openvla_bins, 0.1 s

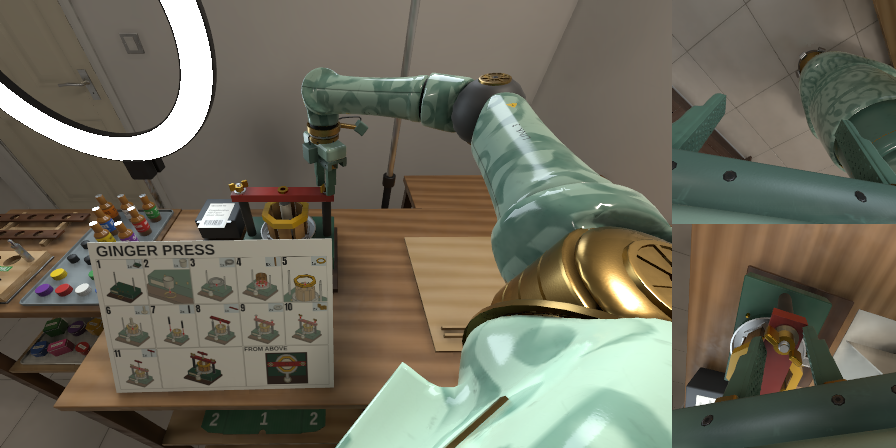R -26 -93 664, 0 75 67, 52 57 -64, 38. L -309 645 236, 1 75 66, 70 -47 53, 110. Base. Head -45 41. Camera 1421, 0 -75 -66

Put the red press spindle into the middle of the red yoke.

128 127 127 128 128 128 88 128 128 128 128 128 128 255 128 128 128 128 128
